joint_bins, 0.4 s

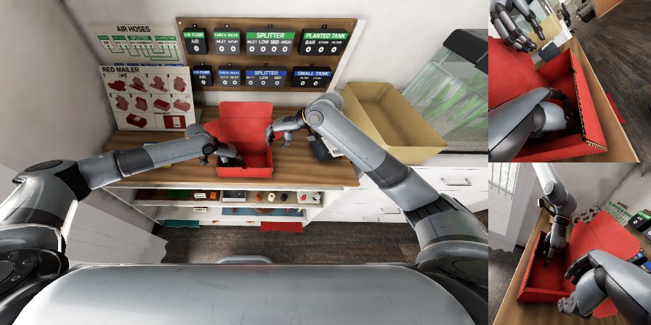R joints 28 50 -29 114 72 -69 -16, 544 -127 946, 0 4 -100, 45 89 3, 36, tips 17 20 124, 26 72 125, 6 73 125, -15 73 121. L joints 48 50 -69 100 77 -44 -20, 534 67 814, -2 4 -100, -28 96 4, 0, tips 36 -77 94, 30 -112 119, 6 -40 65, -13 -38 59. Torso joints 680. Base. Head 0 55. Camera 119 1 1424, 57 0 -82, 0 -100 0

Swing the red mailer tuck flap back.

123 134 135 149 95 124 197 95 128 128 128 128 128 128 128 128 128 128 128 128 128 128 128 128 129 128 127 0 128 128 128 127 130 129 128 128 128 128 128 128 128 128 128 128 128 128
